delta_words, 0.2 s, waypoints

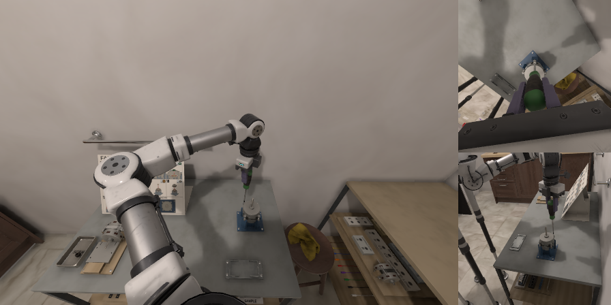R 70 437 439, 0 100 0, 51 0 86, 29. Base. Camera 707, 0 58 81, 100 0 0

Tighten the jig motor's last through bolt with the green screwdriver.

R right 1 ccw 31 close 29 B499500500
